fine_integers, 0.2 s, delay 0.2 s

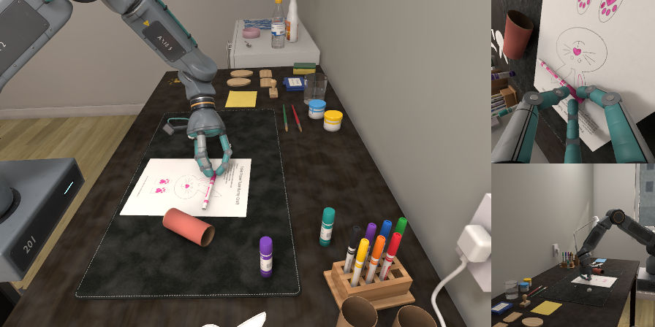R 526 155 24, 10 -61 -79, 24 78 -57, 13, tips 0 -15 147, 12 7 146, -13 7 146. Camera 616 -456 480, -1 81 -58, 100 -2 -5
52563,15472,2399,2993,28009,-9344,1328,0,-1479,14664,1246,712,14644,-1288,723,14643

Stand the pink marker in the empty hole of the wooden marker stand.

52850,15370,2331,2458,29368,-9651,1523,0,-1485,14663,1439,908,14808,-1285,735,14646
